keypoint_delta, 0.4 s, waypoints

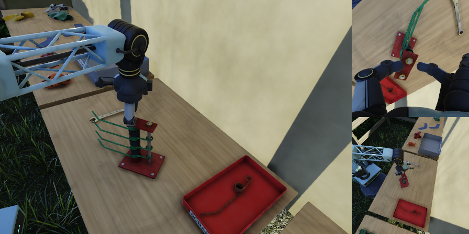R -108 470 560, -1 99 13, -1 -13 99, 31, tips 0 -29 158, 30 125 157, 0 26 160, -30 118 163. Base. Camera 716, 6 64 77, 100 -9 0

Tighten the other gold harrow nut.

R500522500500500497500499505t500500500i500500500m500501499r500503497 B500500500
